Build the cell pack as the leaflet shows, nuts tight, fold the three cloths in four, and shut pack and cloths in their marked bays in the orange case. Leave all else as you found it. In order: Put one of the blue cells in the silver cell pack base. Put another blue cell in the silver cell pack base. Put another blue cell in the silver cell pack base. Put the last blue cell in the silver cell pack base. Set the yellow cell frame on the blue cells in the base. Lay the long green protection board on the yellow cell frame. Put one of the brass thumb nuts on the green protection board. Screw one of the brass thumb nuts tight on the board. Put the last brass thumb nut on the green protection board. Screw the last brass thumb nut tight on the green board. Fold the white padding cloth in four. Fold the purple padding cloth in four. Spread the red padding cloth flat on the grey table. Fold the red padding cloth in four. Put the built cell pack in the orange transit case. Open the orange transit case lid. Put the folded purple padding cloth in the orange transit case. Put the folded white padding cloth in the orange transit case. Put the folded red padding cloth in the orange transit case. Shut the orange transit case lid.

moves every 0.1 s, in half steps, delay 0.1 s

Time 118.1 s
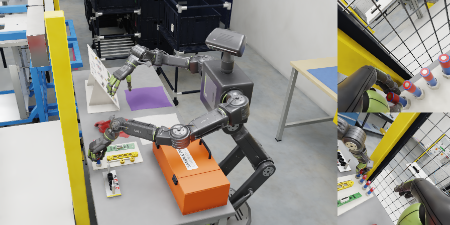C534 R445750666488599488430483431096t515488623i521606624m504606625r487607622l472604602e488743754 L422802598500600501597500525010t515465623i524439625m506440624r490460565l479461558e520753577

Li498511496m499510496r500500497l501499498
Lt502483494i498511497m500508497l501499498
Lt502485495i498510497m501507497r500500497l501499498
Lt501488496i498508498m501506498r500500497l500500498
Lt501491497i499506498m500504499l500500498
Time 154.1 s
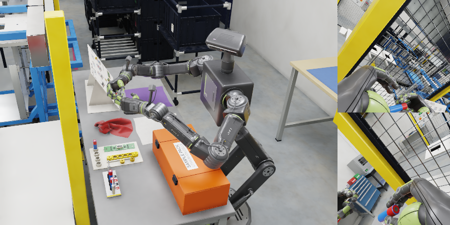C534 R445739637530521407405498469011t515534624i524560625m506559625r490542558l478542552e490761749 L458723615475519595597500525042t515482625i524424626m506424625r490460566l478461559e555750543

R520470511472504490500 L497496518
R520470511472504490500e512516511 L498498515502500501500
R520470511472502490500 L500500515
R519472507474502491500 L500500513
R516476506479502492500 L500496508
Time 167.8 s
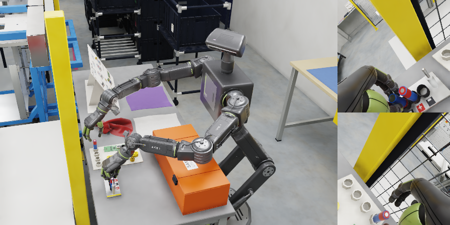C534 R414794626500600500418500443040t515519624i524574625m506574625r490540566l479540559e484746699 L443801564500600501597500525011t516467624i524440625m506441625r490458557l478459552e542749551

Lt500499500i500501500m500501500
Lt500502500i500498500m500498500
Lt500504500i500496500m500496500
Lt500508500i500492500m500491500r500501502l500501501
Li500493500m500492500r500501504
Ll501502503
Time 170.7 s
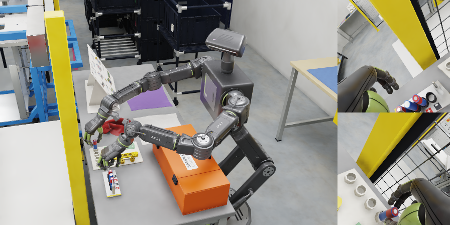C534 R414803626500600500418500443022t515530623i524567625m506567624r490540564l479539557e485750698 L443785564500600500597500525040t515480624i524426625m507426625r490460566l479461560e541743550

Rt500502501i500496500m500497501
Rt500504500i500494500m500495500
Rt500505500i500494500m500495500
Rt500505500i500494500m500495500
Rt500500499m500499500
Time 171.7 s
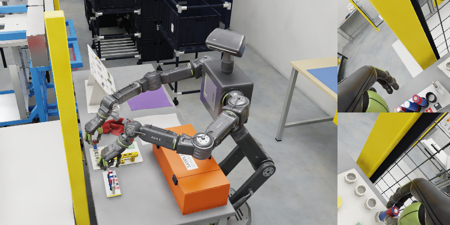C534 R414803626500600500418500443011t515534624i524560626m506561625r490540564l479539557e485750698 L443785564500600500597500525040t515480624i524426625m507426625r490460566l479461560e541743550

Rr500500497l500501498
Ri500497499r500501498l500501498
hold
Rt500506498r500501499
Rr500501499
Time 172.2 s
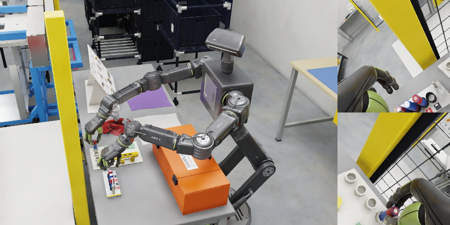C534 R414803626500600500418500443011t515533625i524559626m506561625r490541560l479540554e485750698 L443785564500600500597500525040t515480624i524426625m507426625r490460566l479461560e541743550

Rt500507498i499497499
R503492503r499500499l500500499
R503484503
R503478503m500496499r500500499l500501499
R506474505
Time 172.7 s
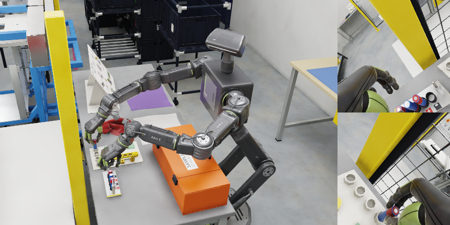C534 R414801626500600500418500443011t515534624i524559626m506561625r490541559l478540553e485750698 L443785564500600500597500525040t515480624i524426625m507426625r490460566l479461560e541743550

R504472505
R503474503i499496499r500501499
R503482503
R503488503t501508498
Rl500500499
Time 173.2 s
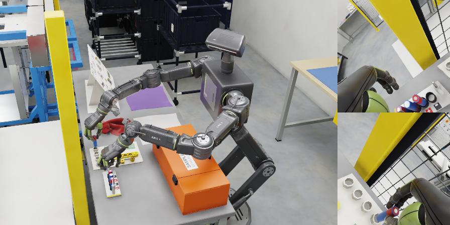C534 R414796626500600500418500443011t515534624i524559626m506561626r490542558l478541553e484747699 L443785564500600500597500525040t515480624i524426625m507426625r490460566l479461560e541743550

hold
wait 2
R503488503 L503490503502500501500
R503476503 L506482505505500503500
R506462506495500497500 L512470507509500503500
R512454511490502495500 L516458510516500504500
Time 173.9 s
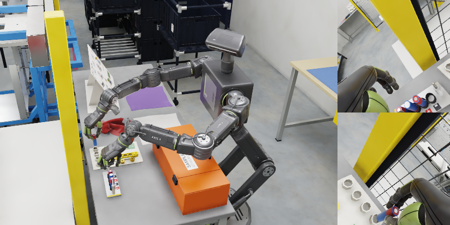C534 R414793626500600500418500443011t515534624i524559626m506561626r490542558l478541552e484746699 L443783564499600502597500525040t515480624i524426625m507426625r490460566l479461560e542743550

R520448517485506492500 L519446513520500504500
R524448524479506487500e490490551 L523438514523500506500e520486483
R527452525477506486500 L524436516525500507500e523484485
R528456525474508485500 L522436516525500507500
R530458524474508483500 L522442516525500507500
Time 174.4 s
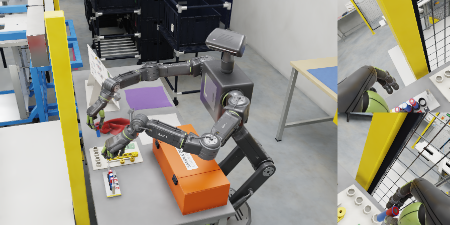C534 R419780630508598484415498447011t515534624i524559626m506561626r490542558l478541552e481744712 L448769568494598521597500525040t515480624i524426625m507426625r490460566l479461560e548740545

R529458527474508485500 L518446518527500506500
R529458527474508485500 L517452520527500506500
R528458525474508483500 L515458523527500506500
R528458525473508485500 L513462523525500507500
R526460523473506487500 L513464523525500507500
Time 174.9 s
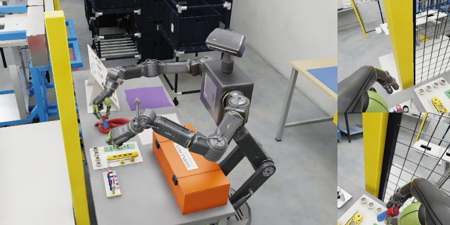C534 R427769635520589460411499455011t515534624i524559626m506561626r490542558l478541552e482747727 L453755574488589545597500525040t515480624i524426625m507426625r490460566l479461560e553739543

R525462520473504485500 L513464523527500506500
R524464516473504485500 L513464523527500506500
R521468513471504488500e510514533 L512464526525500507500
R520466511472504490500e511516530 L512464526525498507500
R520468511472504490500e512522526 L513464523525498507500
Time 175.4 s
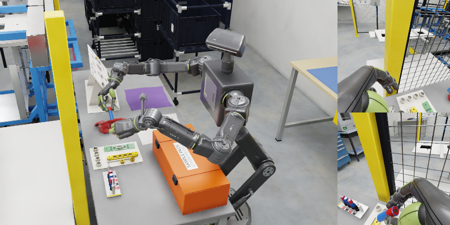C534 R433758638527573437408499460011t515534624i524559626m506561626r490542558l478541552e484751739 L456745581483574565597500525040t515480624i524426625m507426625r490460566l479461560e557741541

R519468509472504490500 L513464523525500507500
R519468509470504490500 L514466525527502506500
R519468509470504490500 L512466526528500508500
R520470511471504488500 L512464526526500509500e513506496
R522468510471502488500 L512464526525500507500e511504497
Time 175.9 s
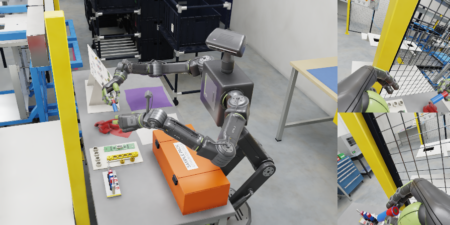C534 R438749640529550418406497465011t515534624i524559626m506561626r490542558l478541552e488758746 L459735588478554581597500526040t515480624i524426625m507426625r490460566l479461560e561744540

R521468508470502490500 L512464526525500507500e508504498
R519470509470504490500 L512468526525500507500e508508498
R521470506472504490500 L510470533525500507500e502514501
R521470506472504490500 L506476542521500506500t500501500e495514504
R521468508470504490500 L502482554516498506500e492502502
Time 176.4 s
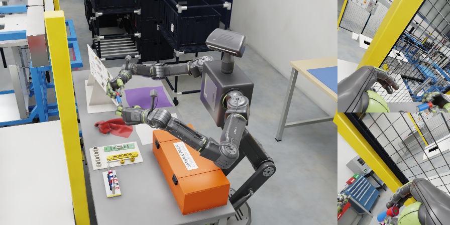C534 R444740641530523407405498469011t515534624i524559626m506561626r490542558l478541552e492764750 L462726595476532592597500526040t515480624i524426625m507426625r490460566l479461560e564745539

R521472508471504488500 L496490564514496504500i500499500m500499500e485500505
R521466506470502490500 L492492571512496505500t500501500
R520468504472502490500 L490496572512498505500t500501500i500498500m500499500
R520474498476504490500 L493498565509498503500
R519478494479502494500 L495496554507498502500
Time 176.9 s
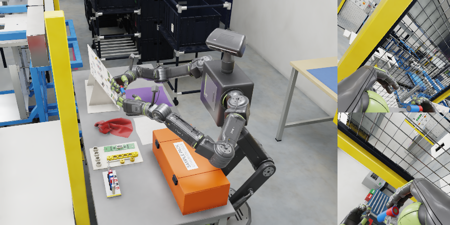C534 R448731643527494404404499473011t515534624i524559626m506561626r490542558l478541552e496771752 L460723612472518594596501528042t515482624i524425625m507425625r490460566l479461560e559746541

R515484493486500496500 L498496536505498503500
R508490493493502498500 L501498523
R505494494
hold
hold
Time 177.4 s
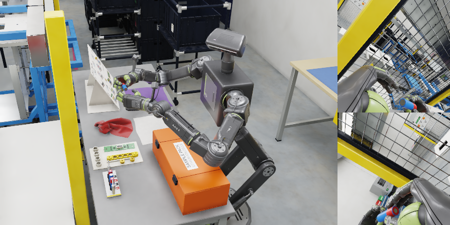C534 R451727641525482405403500475011t515534624i524559626m506561626r490542558l478541552e497775749 L459723621471514595596501529043t515482624i524424625m507424625r490460566l479461560e554746543

hold
hold
hold
R504498499 L502500501
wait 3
L499498511i499501500
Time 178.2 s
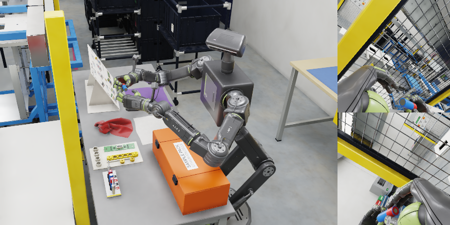C534 R451727640525482405403500475011t515534624i524559626m506561626r490542558l478541552e497775749 L459723621471514595596501529043t515482624i524424625m507424625r490460566l479461560e555746542

L497500518t500499500
L495500525t500494500i499503500m500502500r500500499l500500499
L494502527t500495500i500505500m500504500r500500501l501500500
L494502529t500496500i500505500m500504500
R502498501 L495502526t500496500i501505500m500504500r500500501l500500501e482498510
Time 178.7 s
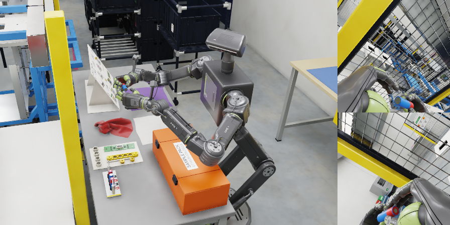C534 R451727640525482405403500475011t515534624i524559626m506561626r490542558l478541552e497775749 L457724626471514595596501529035t515477624i523428625m507427625r490460566l479461559e551747544

L496500522t500500499i500501500m500502500e484498509
L497500518500500500500t500496499i500502500m500502500r500500499l500500499
L499500511t500499500m500503500l501500500
Rt500507498m500495498r500500499 Lt500497500i500503500m500501500l501500499
Lt500494499i500504499m500502499r500500497l500500498
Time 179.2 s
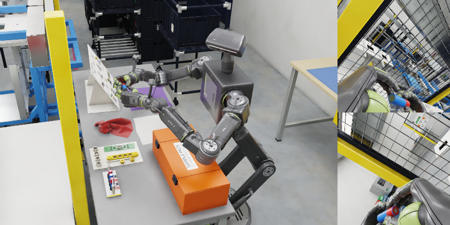C534 R451727640525482405403500475011t515534624i524559626m506561626r490542558l478541552e497775749 L455724631471514595596501529027t515474624i523432625m507431625r490460566l479461559e547748547

Lt500499500i500501500m500501500r500500501l500499500
Lt500498501i500505500m500504501r500500501l500500501
Lt500499501i500503500
Lt500497500i500505500m500505500
Lt500495500i500505500m500506500
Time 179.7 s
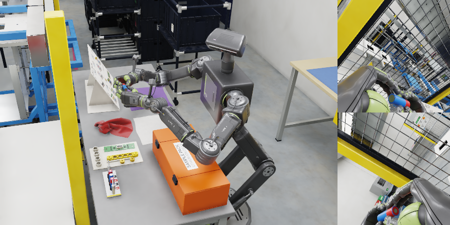C534 R451727640525482405403500475011t515534624i523559626m507560625r490542557l478541552e497775749 L455724631471514595596501529019t515470624i524437625m506435626r490460566l479461560e547748547

Lm500506500
Lt500496500i500505500m500505500
Lt500498499i500501499m500501499
Lt501493498i499502499m500503498r500500498l500500498
Lt501492498i499502499r500500497l501500497
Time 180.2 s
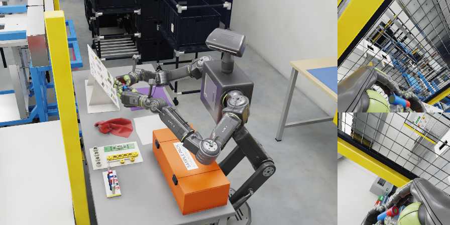C534 R451727640525482405403500475011t515534624i523559626m507560625r490542557l478541552e497775749 L455724631471514595596501530013t515468625i524441625m507440626r490460566l479461560e547748547

Li499504499m499504498
Lr500500497l501499497
Lr500500497
Lt500493498m500504499l500500498
Lr500500497l500500498
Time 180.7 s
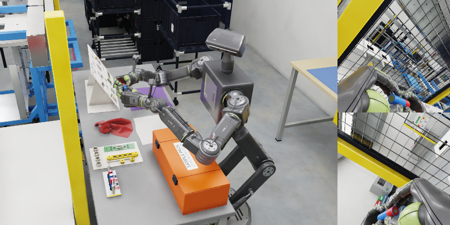C534 R451727640525482405403500475011t515534624i523559626m507560625r490542557l478541552e497775749 L455724631471514595596501529011t515467624i523441625m506440625r490460561l479460555e547748547

hold
Rt501505499i500498499m499497499
Rt500502500i500499500m500499500 Lr500499499l500499499
Rt500499500i500501500m500501500
Rt500497500i500503500m501503500
Rt500495500i500505500m500505500 Lr500499499l500499499
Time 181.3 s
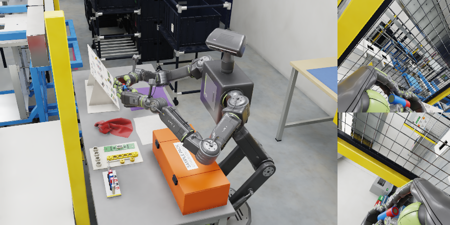C534 R451727640525482405403500475013t515532625i524560626m506561626r490542557l478541552e497775749 L455724631471514595596501530011t515467624i523441625m506440626r490459558l479459553e547748547

Rt500485499i500515499m500515499r500499504l500500502
Rt500489500i500513500m500511500l500500503
Ri500509500l500499503
Ri500502500m500501500r500500502l501497504
Rr500500502l501498504
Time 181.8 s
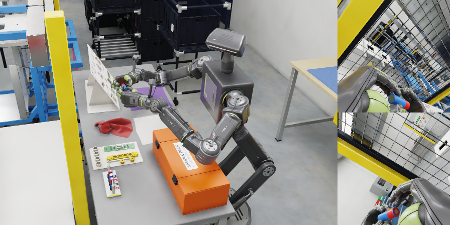C534 R451727640525482405403500475040t515519625i524574626m507574625r490541561l478540555e497775749 L455724631471514595596501529011t515467624i523441625m506440626r490459558l478459552e547748547

Rl501499504
Rr500500502l501500502
Rr500500502l500500501
hold
Rr500500502
R503498503r500499501 L504498499
R502500508r500499501 L507496489
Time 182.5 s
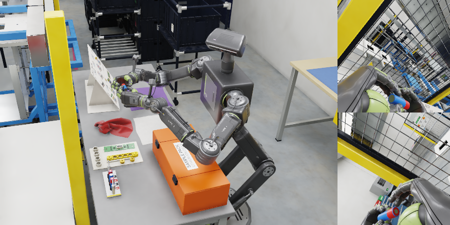C534 R451727640525482405403500475040t515519625i524574625m507574625r490541565l478539559e497775749 L455724631471514595596501529011t515467624i523441625m506440626r490459558l478459552e547748547

R500500513 L511494476
R496502522 L517490453
R493506531502498501500 L518490436498500499500
R490512535505496503500 L514496437491500497500
R485518534506496505500 L507504448482502497500
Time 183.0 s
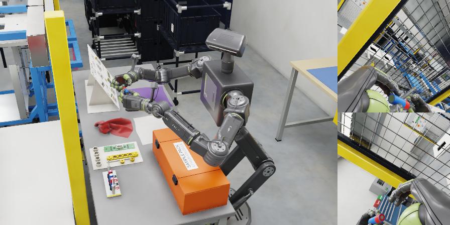C534 R449729646526484405404500474040t515519625i524574625m507574625r490540566l478539559e498773753 L458723619471516594596500530011t515467624i523441625m506440626r490459558l478459552e555746542

R481524527509494508500 L498514459477502494500
R481528518512492511500 L491520465472502492500
R483530512512490511500 L489522470470502490500
R482532510512490511500 L491520471470502490500
R484532509514490512500 L491520469470500490500
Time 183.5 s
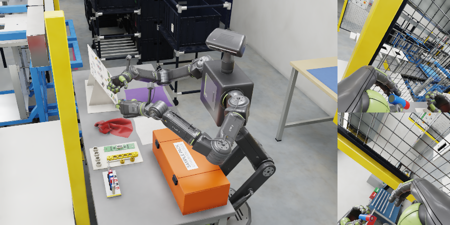C534 R444737652534495406406495467040t515519625i524574625m507574625r490540566l478539559e500775754 L457729608475540588596501527011t515467624i523441625m506440626r490459558l478459552e557742541

R484532509514488512500 L491522469470500492500
R484530509514488512500 L491522471470502492500
R483530507514490512500 L489522470470502490500e481478508
R481530508514490512500 L489520470470502490500e483476507
R481532508514490512500 L491522471470502492500
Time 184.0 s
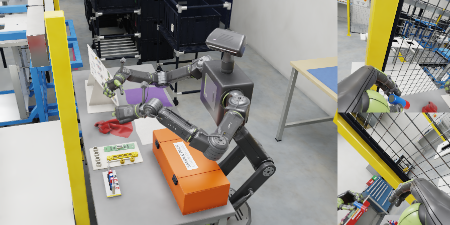C534 R440747654543511411411490456040t515519625i524574625m507574625r490540566l478539559e498776749 L454737598480565573597500526011t515467624i523441625m506440626r490459558l478459552e553738542

R482532510514490512500 L490524474470500492500
R483534507514490512500 L489526472470500492500
R483532507514488512500 L486534475468500491500
R483532507514488510500 L485540477468500491500
R483532507514490510500 L483546480470500492500
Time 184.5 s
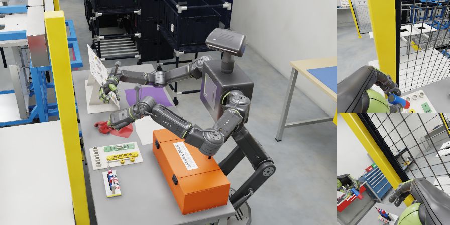C534 R434757656551528418418486444040t515519625i524574625m507574625r490540566l478539559e494773744 L450746589487585551597500526011t515467624i523441625m506440626r490459558l478459552e549734545

R483532507514490512500 L482548481470500492500
R483530507514490512500 L482550482470500492500
R484530509514490512500 L482550482470500492500
R484532509514490512500 L482552482469500493500
R483532505514490512500 L482552482469500493500e473496521
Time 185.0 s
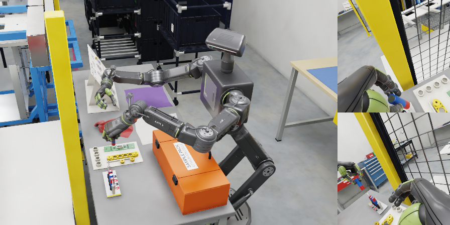C534 R429767658554544428426485435040t515519625i524574625m507574625r490540566l478539559e489768738 L444761583494596526597499525011t515467624i523441625m506440626r490459558l478459552e542734549

R483532505514490512500 L483554480470500492500
R483532507514490512500 L484554482473502494500
R485532507514490512500 L490562488480500496500
R485530507514490512500 L494570494487500498500
R489526505514490510500 L499576498494500500500
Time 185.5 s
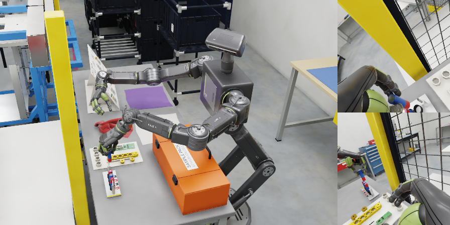C534 R424778660555559441434487426040t515519625i524574625m507574625r490540566l478539559e485761729 L440778577500600502597500525011t515467624i523441625m506440626r490459558l478459552e536735554

R491520505511492509500 L504574499
R495514504506494506500 L504556501
R501508502503498503500 L502532501500500500500
R505502503502500501500 L502514501
hold
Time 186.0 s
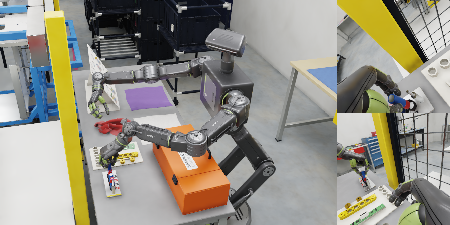C534 R421783661555566448439488421040t515519625i524574625m507574625r490540566l478539559e482752719 L439793576500600501597500525011t515467624i523441625m506440626r490459558l478459552e536743554

hold
R506496500
hold
hold
hold
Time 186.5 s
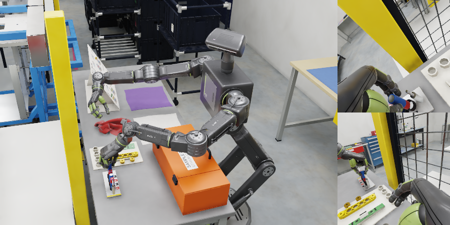C534 R421783661555566448439489421040t515519625i524574625m507574625r490540566l478539559e482751719 L439793577500600501597500525011t515467624i523441625m506440626r490459558l478459552e536744554

hold
L501498502
L501502502e495494504
L501506502e492498507
Re498492494 L500506500498500501500
L500506500
L502512501
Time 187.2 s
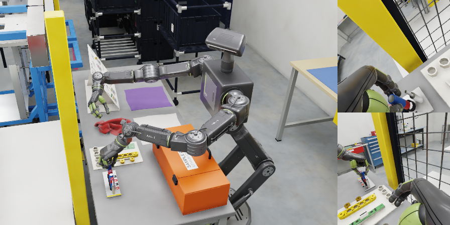C534 R421783661555566448439488421040t515519625i524574625m507574625r490540566l478539559e482751718 L439794577500600500597500525011t515467624i523441625m506440626r490459558l478459552e535743555

L501506502
L503508503
L502508501
L502508501
L502508501
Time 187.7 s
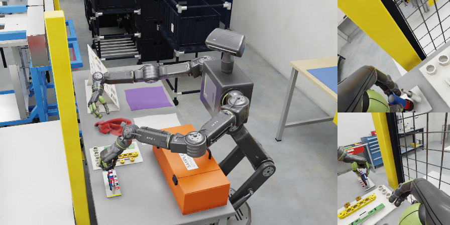C534 R421783661555566448439488422040t515519625i524574625m507574625r490540566l478539559e482751719 L439798577500600500597500525011t515467624i523441625m506440626r490459558l478459552e535745555

L502508501
L502508501
L502508501
L502506501
L502496501
